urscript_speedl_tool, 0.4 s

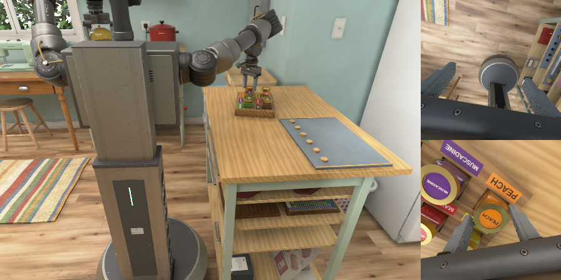R 224 464 1435, 0 100 0, -64 0 77, 61. L -548 208 1401, 0 100 0, 100 0 6, 110. Base. Camera 1390, 0 49 87, 100 -1 0

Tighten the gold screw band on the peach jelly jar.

speedl(in_tool([0.002, -0.001, -0.040, 0.00, 0.00, 0.00]), a=5) # right
rq_move(107) # right
speedl(in_tool([0.000, 0.000, 0.000, 0.00, 0.00, 0.00]), a=5) # left
rq_move(0) # left
set_base([0.000, 0.000, 0.000])
